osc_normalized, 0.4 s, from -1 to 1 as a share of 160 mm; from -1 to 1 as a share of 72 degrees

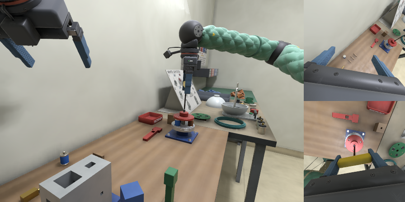R 601 -312 199, 0 0 -100, 44 -90 0, 79. L 744 103 287, 41 -62 -68, -82 -57 3, 110. Camera 393 293 283, 50 -84 -22, -85 -52 4

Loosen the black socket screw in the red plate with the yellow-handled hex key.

[-0.002, 0.000, 0.003, 0.000, 0.003, -0.593, -0.26, 0.000, -0.003, 0.000, 0.000, 0.000, 0.000, -1.00]
